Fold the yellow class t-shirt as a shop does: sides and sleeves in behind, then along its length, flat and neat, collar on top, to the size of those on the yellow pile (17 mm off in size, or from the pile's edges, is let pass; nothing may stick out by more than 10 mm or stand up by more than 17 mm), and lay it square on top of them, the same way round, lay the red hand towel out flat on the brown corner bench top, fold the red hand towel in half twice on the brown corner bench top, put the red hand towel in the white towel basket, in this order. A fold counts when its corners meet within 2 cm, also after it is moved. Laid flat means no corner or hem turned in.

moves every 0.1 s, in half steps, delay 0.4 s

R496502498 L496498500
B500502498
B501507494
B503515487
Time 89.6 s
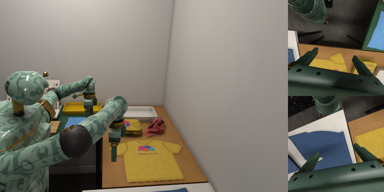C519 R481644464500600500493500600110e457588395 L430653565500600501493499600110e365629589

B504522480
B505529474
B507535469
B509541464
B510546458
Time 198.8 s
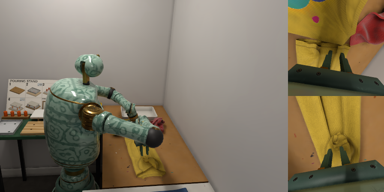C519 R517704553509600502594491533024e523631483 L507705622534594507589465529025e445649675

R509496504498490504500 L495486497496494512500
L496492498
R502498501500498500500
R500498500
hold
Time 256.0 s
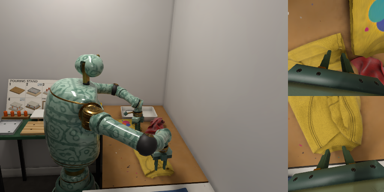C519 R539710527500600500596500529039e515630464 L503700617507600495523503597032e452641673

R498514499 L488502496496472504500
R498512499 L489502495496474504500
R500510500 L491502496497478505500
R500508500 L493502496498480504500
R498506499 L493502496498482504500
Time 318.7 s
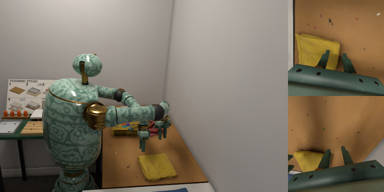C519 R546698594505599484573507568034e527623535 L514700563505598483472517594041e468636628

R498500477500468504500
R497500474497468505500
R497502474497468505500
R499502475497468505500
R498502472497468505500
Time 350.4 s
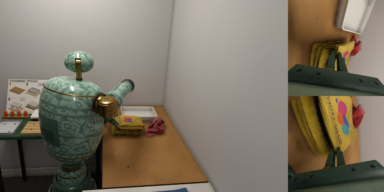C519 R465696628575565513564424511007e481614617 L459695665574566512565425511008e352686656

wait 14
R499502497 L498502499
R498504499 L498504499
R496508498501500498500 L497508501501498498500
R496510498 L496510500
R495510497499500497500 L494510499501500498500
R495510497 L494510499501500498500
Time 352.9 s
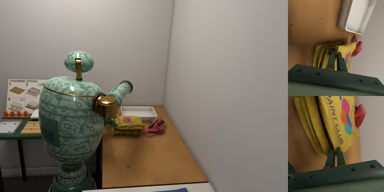C519 R464699627576564513563423511008e478617618 L458698664576564513563423511008e348687654

R495504497 L494506499500498500500
R495504497 L494506499
R495504497 L494504499
hold
hold
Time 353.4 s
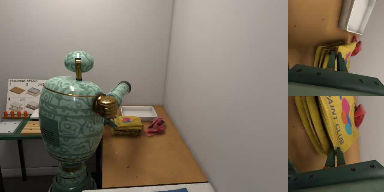C519 R463700627577562513562422510008e476618619 L457699664577563513562422510008e346687653

hold
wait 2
R501496498499500502504 L500498500501500503510
R503490499501500503509 L502492501500500504509
R503490499500500504500 L502494501
R502494501499500506503 L504492500498500504503
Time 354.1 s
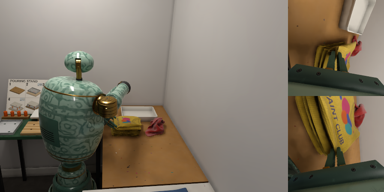C519 R462700627577562513561422510008e475619619 L456699664577562513561422511008e345687652

R502496501499500506500 L503494499499500506500
R502496501498500508500 L501496498498500508500
R498498499497500510500 L499498497497502510500
R495500497498500513504 L495500497497502514504
R493500496497500514500 L493500496496500516500
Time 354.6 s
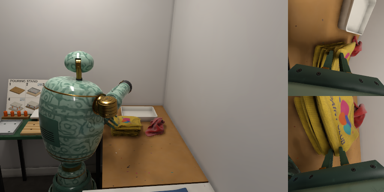C519 R463699627575565513564424511020e478617618 L457698664574565513564424511020e348686654

R490500497496500516500 L491500496496500516500e518494509
R490500497496500516500 L490500497497500514500
R490500497497500514503 L490498497500500513503
R492500498499500511500 L491498496499502511500
R492500498499500511500 L491498496497502510500
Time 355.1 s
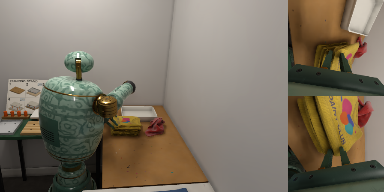C519 R461698627566574511573433513024e485617616 L455698664566575511573433513024e352684658

R490500497499500511500 L492500498497500510500
R490500497497500510500 L492500498499500511500
R490500497498500508500 L493498496499500511500
R492498498500500509503 L491496496498500508503
R492496498500500509500 L490496497498500508500
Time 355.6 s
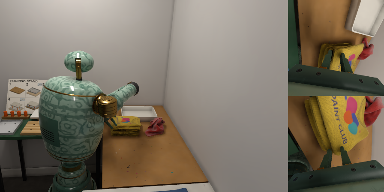C519 R459698626558581510580441514027e490618615 L453698664558581510580441514027e354682660

R492496498498500508500 L492496498498500508500
R492496498497500510500 L492496498497500510500
R495494497497500510500 L495494497499502511500
R495490497499500511500 L496490498499502511500
R495488497499500511500 L496486498497500510500
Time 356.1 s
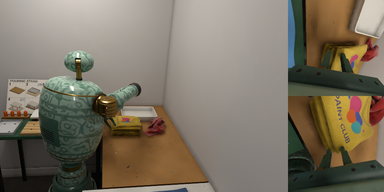C519 R457698626551586509584448514030e493619613 L450697663551586509584448515030e356680663

R496482498499500511500 L495482497496500512500
R496476500499500511500 L496476496498500513500e526478520
R496472500498500513500 L497470496498502513500
R496470498496500512500 L499468497498502513500
R498470499497500510500 L498472499498500513500
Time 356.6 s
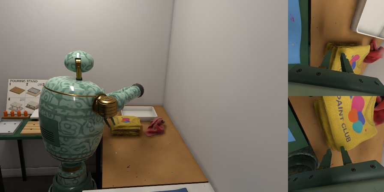C519 R455696625542590507589457515030e498619611 L449695663543590507589457515030e360676667

R501472498499500511500 L500472500497500510500
R505474498498500513500e529502478 L504472500497500510500
R511476501496500512500 L512472499499500511500
R519474503496500512500 L520474501498502513500
R527472504499500511500 L528472503498502513500
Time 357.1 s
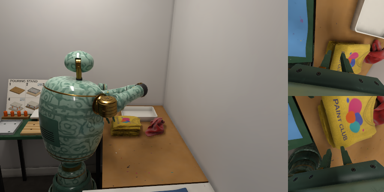C519 R455688626533594506593467516030e504616607 L448688663532595506593468516030e367668674

R531474504499500511500 L534472503496500512500
R533474505499500511500 L534474503496500512500
R533476505497500510500 L533478505497502510500e546472498
R531480504498500508500 L530480503499502506500
R523486503499500506500 L523484503500500504500
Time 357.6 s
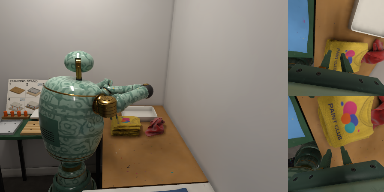C519 R460680626521598504596479516030e515615598 L454680664521598503596479517030e379654680

R514490503 L515490501
L506496501501500503500
R500498500500500500500
hold
hold
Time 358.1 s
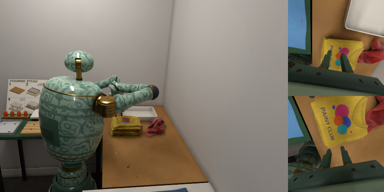C519 R467676628514599502598486517030e521613590 L461675665514599502598486517030e388648679

R494506499500500500503 L493506496499500497503
R489514499500500500506 L487514496499498497506
R481526497 L478524496
R475534497501498498504 L471532495500498500504
R471540495 L470540494501498498500
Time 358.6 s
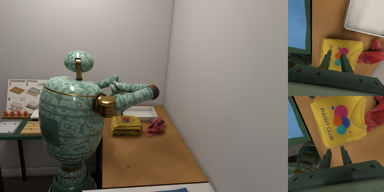C519 R468676628514599502598486517030e522613590 L461675665514599502598486516030e389647679

R471542495501498498500 L470542497
R478540496 L477540497e472540488
R484536496 L483536498500498500500
R492532498 L490532497
R498528499500500500503 L496528498500500500503
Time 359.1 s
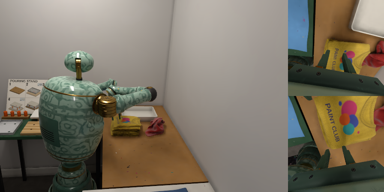C519 R462684627515599503597485518040e519618594 L455684664515599503597485518040e382654679

R500524500 L499526497
R500522500 L501524498
R499520497 L500520500
R499518497 L500516500
R500514500 L500514500
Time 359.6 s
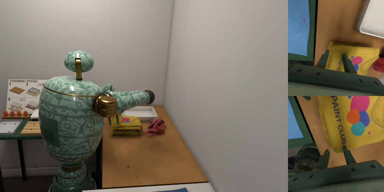C519 R459694627515599503597485518043e516624597 L452693663515599502597484518043e377662676

R500512500 L499512497
R500512500 L498512499
R500510500 L498510499
R498508499 L500508500
R498508499 L500508500
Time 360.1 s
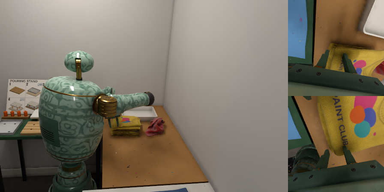C519 R459699627515599503597485518043e516628597 L452698664515599502597484518043e376666674

R501508498 L500506500
R501508498 L500506500
R500508500
hold
hold
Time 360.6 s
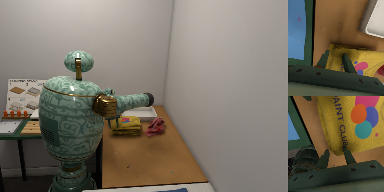C519 R459701627516599503597484518043e515629598 L452700663516599503597484518043e376668672

R503504499499500497495 L502502501501498498495
R504502500501500494491 L504500502501498494491e494514490
R504502500501500494500 L504500502502500492500
R503502499501498494495 L502500501502500492496
R504504500499500493500 L502502501501500494500
R503504499499500493495 L504502502501500494496
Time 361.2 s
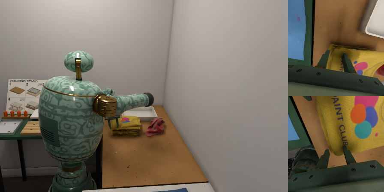C519 R459701627517598504597482518043e515629598 L452700663517599503597483518038e375668672

R504502500502500492500 L504502502502500492500
R504504500502500492495 L504502502503498490494
R504504500501500489500 L504502502504498488500
R504504500500500487497 L504502502502500487497
R504504500503500486500 L504502502503500486500
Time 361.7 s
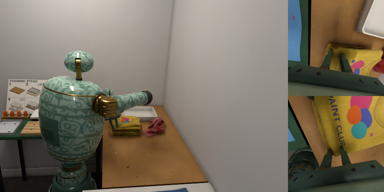C519 R461700627525597505595475518026e512626601 L453700664524597504595476518027e373672670

R506504501503500486495 L504502502503500486497
R506504501503500486500 L504502502503500486500
R506502501503500486496 L504502504503498486496
R506502501502500487500 L504502504504498488500
R506502501500500491496 L504502502503500490496
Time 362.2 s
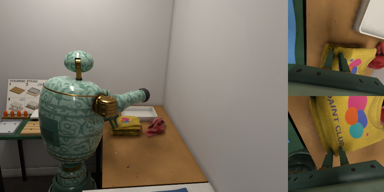C519 R461700627536593507591463517016e506623605 L454700664536593507591463517017e368677667

R506502501500500496500 L505502503
L504502502
R504502500 L504502502
hold
hold
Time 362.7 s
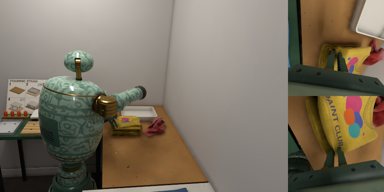C519 R462700627546588509587453516012e502621608 L455700664546588508587453516011e364679664

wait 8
R504502500500500500496 L504502502500498500497
R506500501 L504500502
hold
R504502502498500499500 L501502503
hold
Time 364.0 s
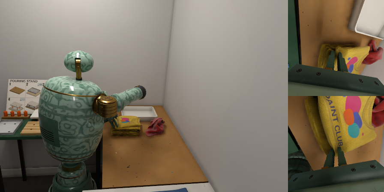C519 R463700627546588509587453516012e502621608 L456699664547588508587453516010e364679664

hold
R504500500 L501500503
R504496500 L501496503
R504490500 L504490502
R504484500 L504482500
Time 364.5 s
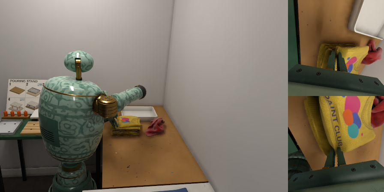C519 R463700627546588509587453516009e502621608 L456699664547588508586452517008e364679664

R507480499 L504478500
R507476499 L504476500
R506470501 L506470501501502503496e520488510
R506468501499500502500 L508466502
R511462501500500504500 L513460502500500504500
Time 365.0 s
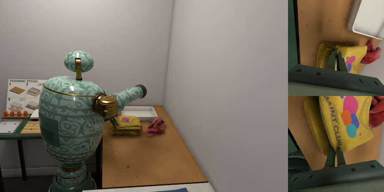C519 R464697628546588509587453517008e503618608 L457696664546588508587453517008e366677666

R513456500499500506500 L515456501499500506500
R515452501498500508500 L518452500498500508500
R517452502498500508500e530480470 L518452500498502508500
R519452503498500508500 L518452500498502508500
R520456501498500508500 L518454500498500508500
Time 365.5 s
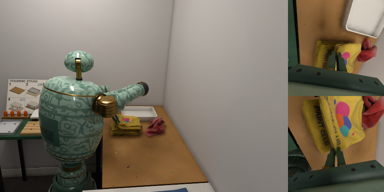C519 R466688628544589508588455516008e508611604 L459687665544590509588455517007e373671671

R520456501498500508500 L520454501498500508500
R520458501498500508500 L521458502498500508500e540456509
R521460502498500508500 L524460501498502508500e540458504
R523460503497500510500 L524460501497502510500e540452504
R526460502497500510500 L524460501497500510500
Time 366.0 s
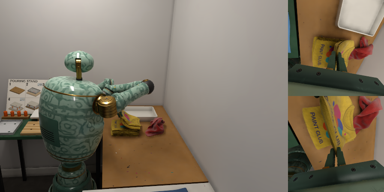C519 R471675629537593507591462517008e516605595 L464675665537593507591463517007e384657677

R526462502498500508500 L526460502498500508500
R526462502498502508500 L527462500500502509500
R526462502500502509500 L527464500500502509500
R526468502497500510500 L525468499498500508500
R524470501498500508500 L522470500498500508500
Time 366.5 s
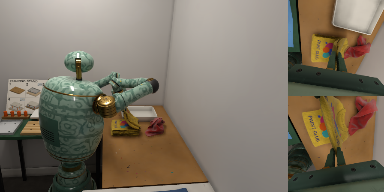C519 R478665630529596505594471518008e522601586 L471664666528596505594471518007e395644678

R524468501498498508500 L522470500498500508500
R524470501498498508500 L522470500498498508500
R527470500498496508500 L521472499498496508500
R527470500498494508500 L519472498498494508500
R527472500498492508500 L517472497498492508500
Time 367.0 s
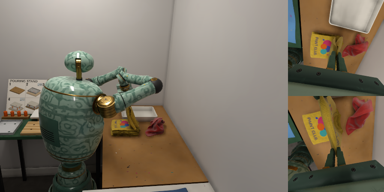C519 R484656630521598504596478518008e525598579 L477656667521598504596478518007e402634676

R528472503499490506500 L517472497498490508500
R529476501499488506500 L515476496498488508500
R527480500499488506500 L513480495498488508500
R522486500499488506500 L509486495499488506505
R520490501497486505500 L505490494499486506500
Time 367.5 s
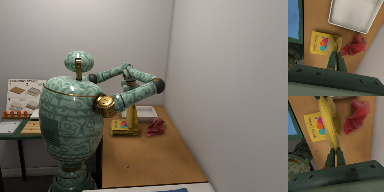C519 R492648631513599503596486523008e528596571 L483648667514599503596486523006e410623671

R518494500497486505500 L501494494499486506496
R516496499498484504500 L499498493498486504500
R518498500498482504500 L498498490498482504500
R519498503498480504500 L496498489498478504500
R519498503498476504500 L495498488497476505500
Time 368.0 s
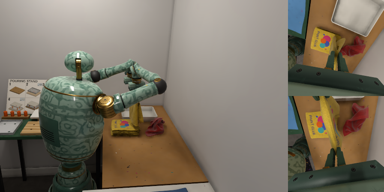C519 R499644631507600503594493535008e530595567 L486643666507600502594493535012e416615666

R520498501498474504500 L495498488497476505496
R521498502498472504500 L494498486498474504500
R521498504496474503500 L493498483498472504500
R510498503497484501500 L495498491498482504500
R502498501500494500500 L497498496
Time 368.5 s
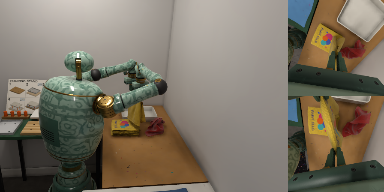C519 R504643632503600502586497551008e531595564 L486643664503600501586497551007e417612665

hold
hold
hold
hold
hold
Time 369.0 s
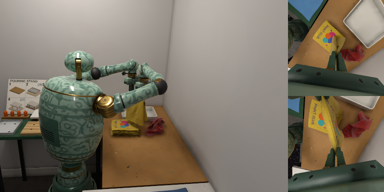C519 R508643633500600500575500566008e531595564 L485643662500600500575500566006e416609664

hold
hold
hold
hold
hold
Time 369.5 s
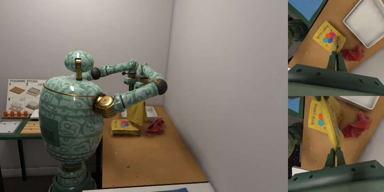C519 R508643632500600500576500565008e531595564 L485643662500600500576500565006e416609664

hold
hold
hold
L500498500500500500507
R498500499 L500498500500500500505
